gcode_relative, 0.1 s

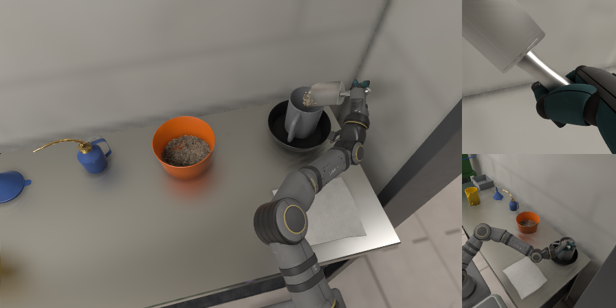R 626 -318 277, 54 -81 -23, 58 16 80, 0, tips 31 68 70, 17 34 55, 4 36 56. Camera 75 217 963, 52 -13 -84, -24 -97 0

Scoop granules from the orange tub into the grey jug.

G91 G1 X6.8 Y6.2 Z6.7 A-3.4 B2.0 C0.9 S0.0
